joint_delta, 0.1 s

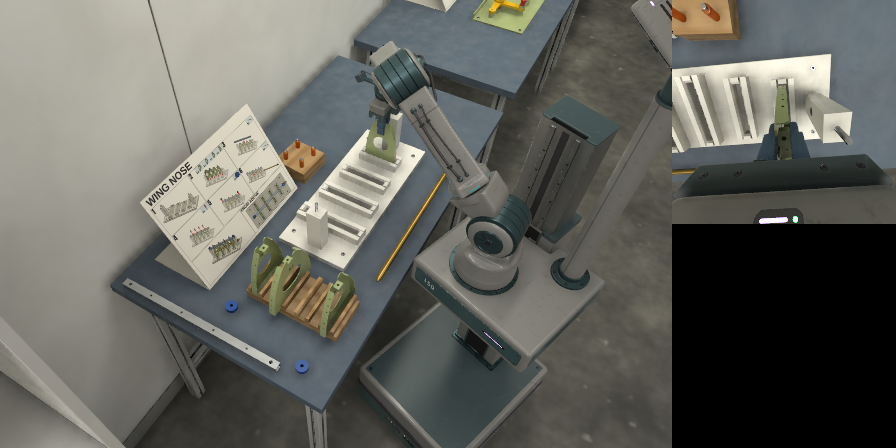R joints 74 45 -48 99 40 55 -66, -91 -506 153, 1 0 -100, -95 -32 -1, 15. Torso joints 531. Base. Camera 829 341 1255, -41 -47 -78, -75 66 0

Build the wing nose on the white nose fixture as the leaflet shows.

R507510511504510485492485
